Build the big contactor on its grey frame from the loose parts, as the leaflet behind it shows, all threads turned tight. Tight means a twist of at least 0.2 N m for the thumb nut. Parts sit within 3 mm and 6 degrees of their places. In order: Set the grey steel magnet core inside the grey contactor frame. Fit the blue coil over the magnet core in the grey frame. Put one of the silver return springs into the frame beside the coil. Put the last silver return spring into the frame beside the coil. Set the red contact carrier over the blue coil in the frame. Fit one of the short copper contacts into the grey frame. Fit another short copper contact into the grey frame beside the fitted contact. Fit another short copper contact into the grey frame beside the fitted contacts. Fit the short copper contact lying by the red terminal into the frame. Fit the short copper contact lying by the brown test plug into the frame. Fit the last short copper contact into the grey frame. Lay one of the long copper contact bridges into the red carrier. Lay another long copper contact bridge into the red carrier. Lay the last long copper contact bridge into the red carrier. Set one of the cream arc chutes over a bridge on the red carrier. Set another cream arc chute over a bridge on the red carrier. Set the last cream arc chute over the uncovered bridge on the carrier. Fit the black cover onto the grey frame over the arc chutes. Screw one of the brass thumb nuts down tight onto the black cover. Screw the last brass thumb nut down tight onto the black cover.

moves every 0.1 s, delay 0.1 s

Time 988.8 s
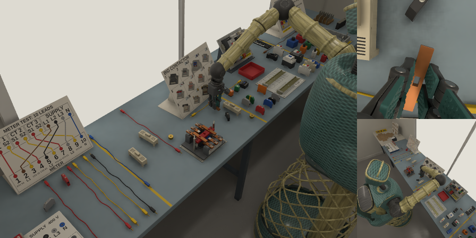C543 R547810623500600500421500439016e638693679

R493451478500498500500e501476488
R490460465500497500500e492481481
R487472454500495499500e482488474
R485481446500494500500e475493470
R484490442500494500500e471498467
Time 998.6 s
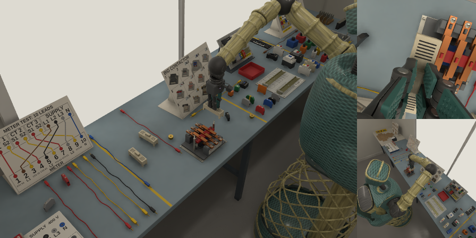C543 R537777570501600500431501427012e620678648

R468504454e471513459
R473509463e475515465
R478515470e479516471
R486520481e485515481
R492522490e490513490
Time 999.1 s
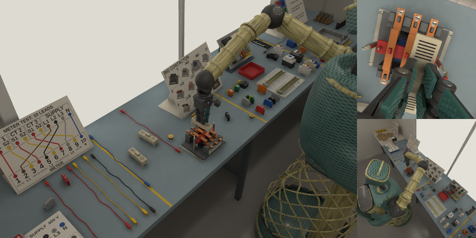C543 R524783550501600500431500427012e607686629

R497518497e494510496
R500512500e497506499
R501506501
hold
R500500500
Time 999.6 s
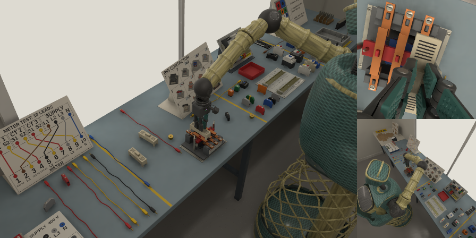C543 R524789549500600500432500427012e606689628

hold
R500501500
R500507500
R500514499
R500517499
R500516500e496509500
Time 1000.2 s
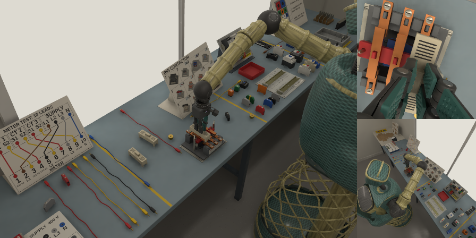C543 R524795549500600500431500427012e604691627

R501512500e497508501
R501509500e498505500
R500507500e498504499
R500506500e498504500
R500504500
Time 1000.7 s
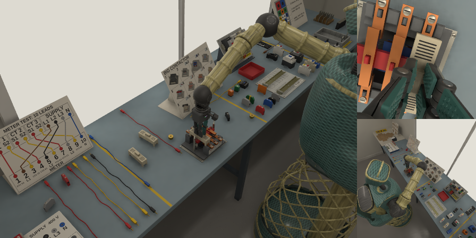C543 R524800549500600500431500427012e603695628

hold
hold
R500501500500500500510
R500501500500500500507
hold
hold
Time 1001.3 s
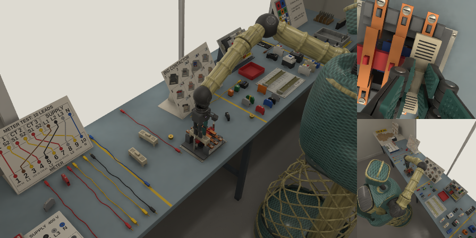C543 R524800549500600500431500427019e603695628

R501496500
R501487500
R501476503
R502467506e509484507
R507466516e514483517
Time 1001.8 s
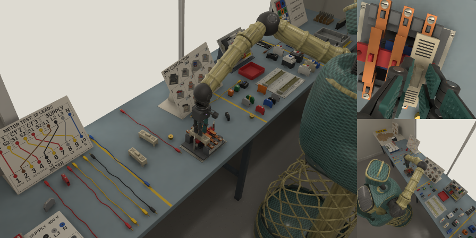C543 R524793550500600500431500427019e606689629

R513471533e521481529
R518478548e526483539
R522486557e530487546
R524494561e532491547
R524499562e533494546
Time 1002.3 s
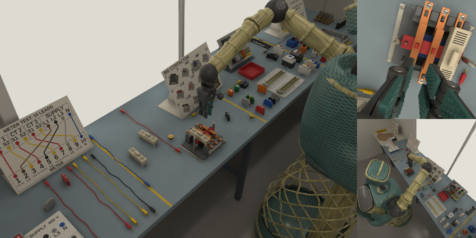C543 R532781572499600500431499427019e620681650

R525500564e535496545
R525500564e536497543
R525500562e536499540
R523501559e536500536
R521501553e533502531
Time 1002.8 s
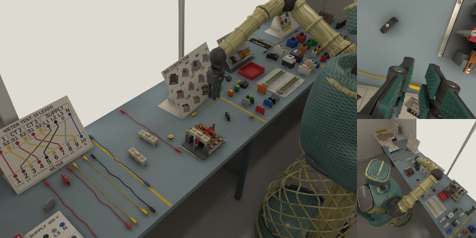C543 R545780607499600499432499427019e641680674

R518500547501500499500e529502526
R515500539e524502520
R512500531e520502516
R509500523
R506500515
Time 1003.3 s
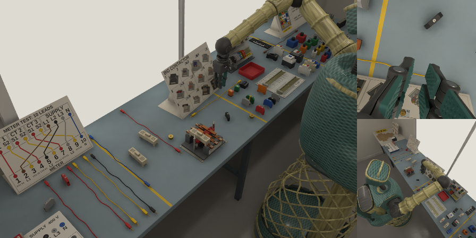C543 R554780629500600500432500427019e654681685

R504500508
R501500503
hold
hold
hold
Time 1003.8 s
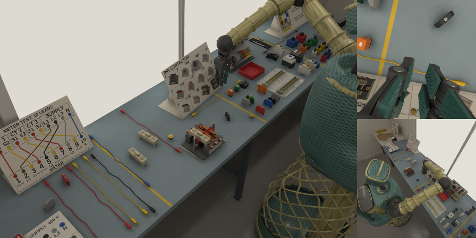C543 R555781632500600500432500427019e655681686

B500500503
B500500509
B500500519
B500500529
R499500498 B500500538
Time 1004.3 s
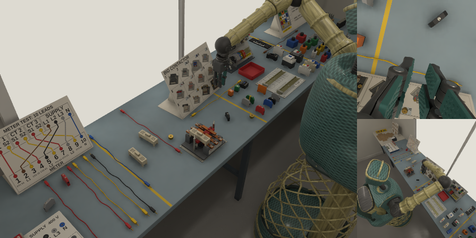C543 R550781625500600500435500424019e647681684

B500500546
B500500554
B500500562
R499500499 B500500568
B500500572
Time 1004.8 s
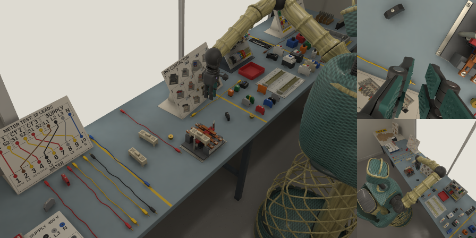C543 R534781592500600500453500412019e617680670

R500500498 B500500576
B500500579
B500500581
B500500581
B500500579
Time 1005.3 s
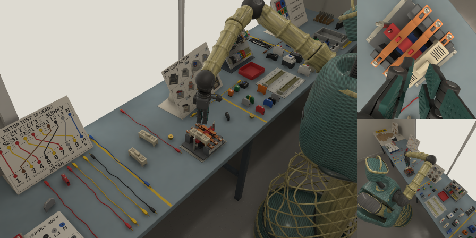C543 R525781543500600500481500402019e581680642

B500500577
B499500573
B499500568
B500500563
R500499501 B500500556
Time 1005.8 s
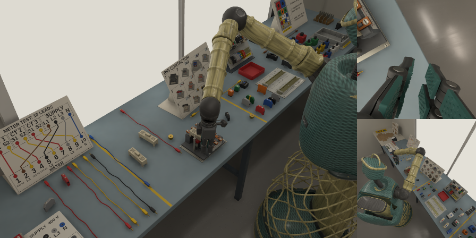C543 R530781498500600500508500400019e557680608

B500500548
B500500540
B500500531
R500500501 B500500521
B500500511
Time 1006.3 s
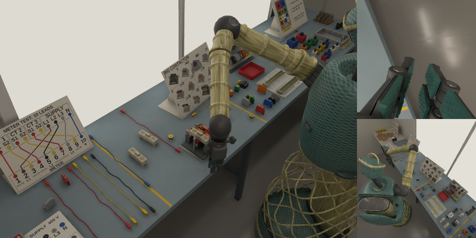C543 R537781476500600500522500402019e549680589

R500500502
hold
hold
hold
R495500506500501500540
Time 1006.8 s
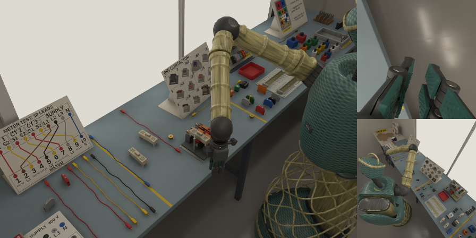C543 R537781475500600500523500403019e548680588

R488500513500502500540
R480500523500504500540e499503520
R473500531500506500540e499505528
R466500538500508500526e501504533
R461500544500510500500e502504535
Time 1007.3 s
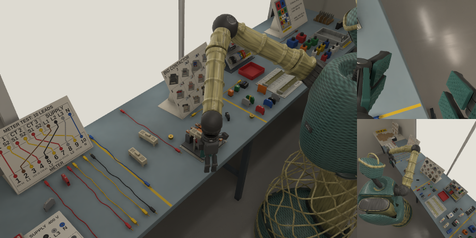C543 R525781489500600500514500401090e548682601

R459499547500513500500e503505536
R458500547500515500500e504505533
R458500547501516500500e504506530
R458499546501516500500e504506528
R459500546500516501500e504505524
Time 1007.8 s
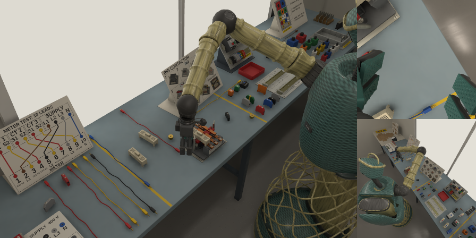C543 R501781514501600500486500401090e550685619

R459500547500516501500e505505523
R459500547501516500500e504506520
R458501547501516500500e502508517
R458504546501516501500e501509515
R460508545500515501500e499512513
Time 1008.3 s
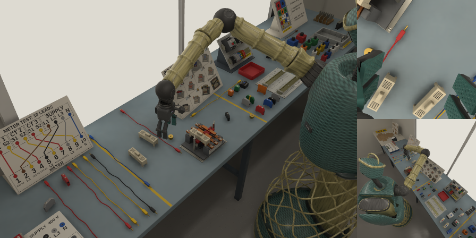C543 R478781540500600500457500410090e552689630

R464515542500513500500e497515509
R467521537501511500500e495517505
R474526527501509501500e494517502
R483529519501507501500e494516501
R491528511500504501500
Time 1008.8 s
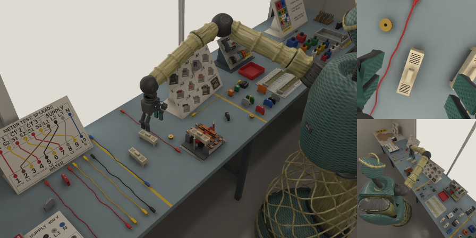C543 R462793558501600500440500420090e549699633

R495525505500502501500
R498518501
R500512499
R501505499
R501501500
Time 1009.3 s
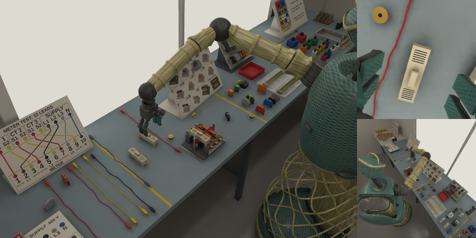C543 R460802559500600500438500421090e548702632

R500499499
hold
hold
hold
R497503502500500500460
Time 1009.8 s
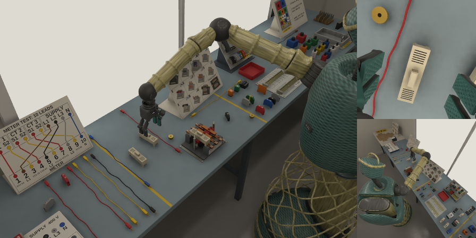C543 R460802559500600500438500421090e547702632

R493508505500500500460
R491515508500500500460e496513500
R490519509500500500460e495517500
R493520507500500500472
R497518502
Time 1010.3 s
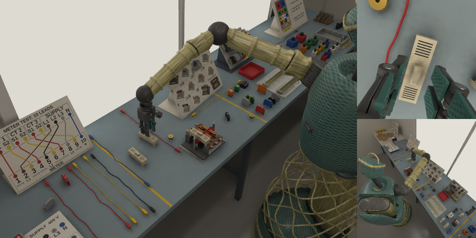C543 R456810563500600500438500421021e545709631

R500514499
R501509499
R501504500
hold
hold
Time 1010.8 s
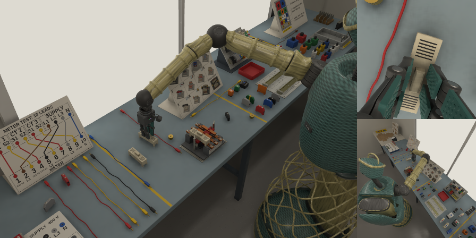C543 R456815563500600500438500421021e545710630

R501500499500500500487
hold
R500500500
hold
hold
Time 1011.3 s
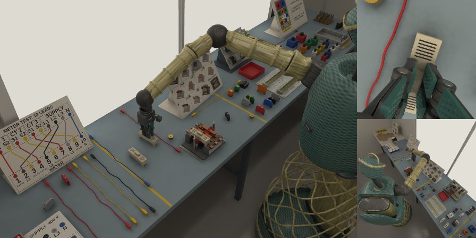C543 R456815563500600500438500421012e545710630

R500499500500500500496
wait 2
R501499499
R501495499
R500487499
R500476499e504490503
R501464499e506485505
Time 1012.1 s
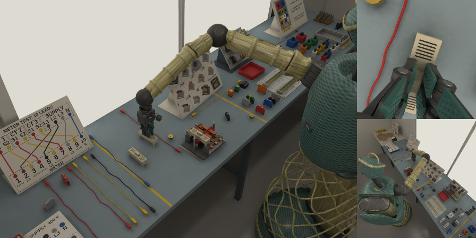C543 R456811563500600500438500421012e546708631

R504453500e508479506
R508446499e512473508
R518447497e515471512
R532454496500501500500e519470518
R545466495500503500500e522473523
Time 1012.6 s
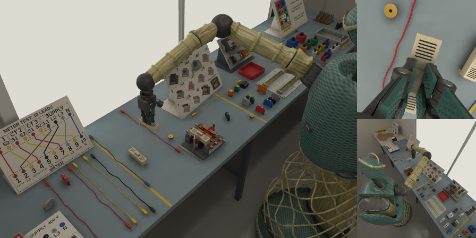C543 R461786562499600500438500421012e553693638

R555477494500503499500e524476525
R561487494500503499500e523480525
R563495493500504499500e522484525
R564499493500504498500e520487522
R564500493500503498500e520489520
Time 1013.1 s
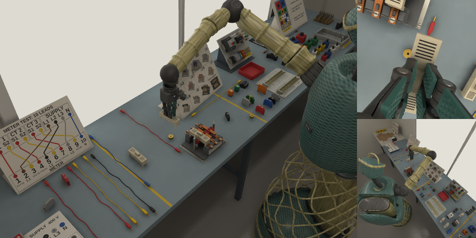C543 R492777560499600500433499425012e566683651

R561500493e519490518
R558502493500501499500e516492515
R551506494e512495512
R542513495e507499508
R530519496e501502504
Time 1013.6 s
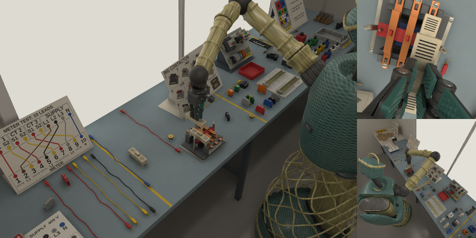C543 R523779557499600500432500427012e574679659

R518522498
R509520499
R504515499
R501509499
hold
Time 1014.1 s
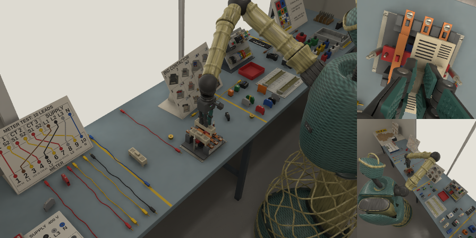C543 R530789556500600500432500427012e572681658

hold
hold
R500507500
R500514500e495508500
R500516500
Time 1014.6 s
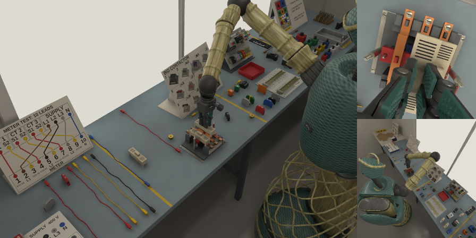C543 R530791557500600500432500427012e570682657

R500515501
R501511501
R501508500
R500507500
R500507500
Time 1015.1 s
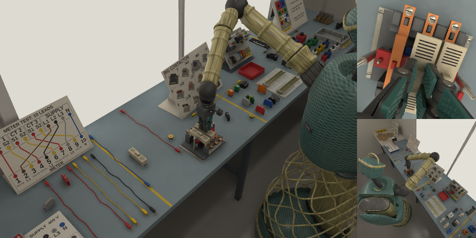C543 R530798557500600500432500427012e568684656

hold
hold
R501501500500500500510
R500501500500500500507
hold
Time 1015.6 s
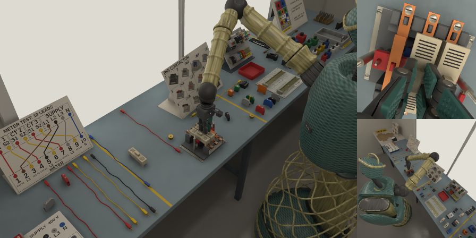C543 R530799557500600500432500427018e568685656

hold
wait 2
R500492499e502500503
R500483499
R498477499
R494474497500500500540
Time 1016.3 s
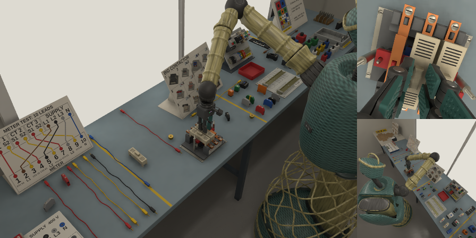C543 R529795557500600500432500427019e570683657

R482477492500500500540e499494494
R469483487500501500540e491498486
R455491483500501500540e482501475
R446495479500501500535e477504467
R442498477e474507463
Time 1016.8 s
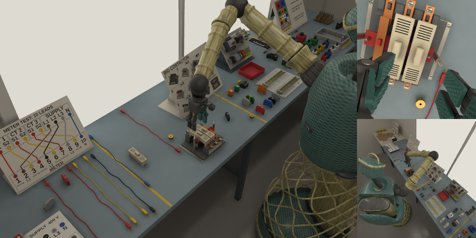C543 R513785551500600500431500428074e564682647

R440499476e474510462
R440500477e475512461
R440501477500501501500e476514459
R440502477e476517458
R441504476e476521456
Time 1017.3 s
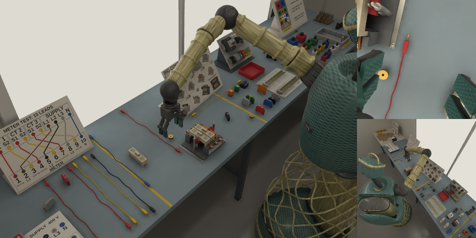C543 R481785537501600500430501429090e550689625

R445509478e478524456
R450514480500501502500e481526458
R459518484e483527463
R468522488e486526470
R478524492e491521479
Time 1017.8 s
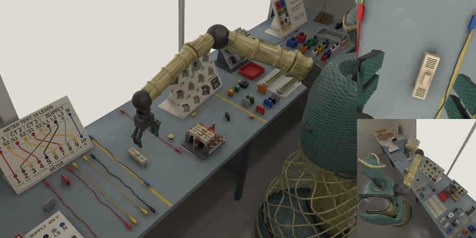C543 R455792526501600500429501429090e540704603

R487524495500501501500e494517486
R495518498e496512494
R499512500
R500506500
hold
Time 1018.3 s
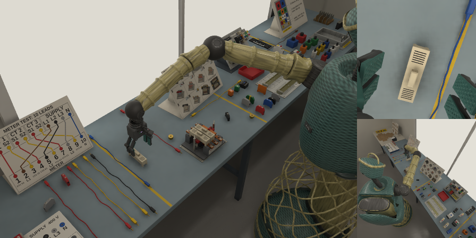C543 R450801524501600500429500430090e538710599

R500500500
hold
R500500501500500501460
R497504503500500501460
R494508506500500500460
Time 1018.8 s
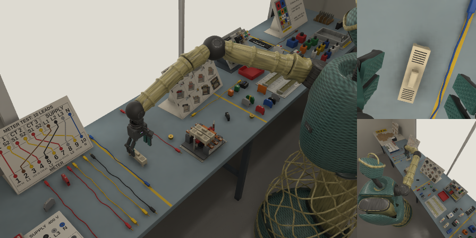C543 R449802525500600500429499430075e538710600

R491515509500500500460
R490519510500500500470
R493519507
R498518502e497513499
R501514500e498509500
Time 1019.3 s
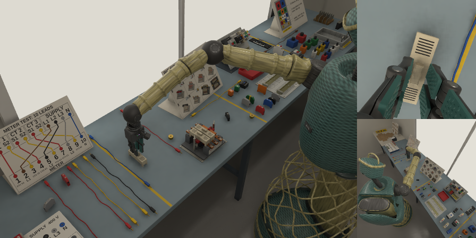C543 R445812529500600500429500430021e537717599

R501509500e499506501
R500505500
hold
hold
R501499500501500500487
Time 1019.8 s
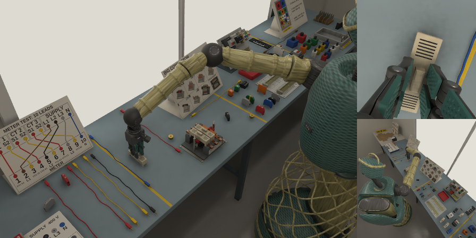C543 R445815529500600500429500430021e536718599

hold
hold
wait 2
R500500499500500500496
hold
hold
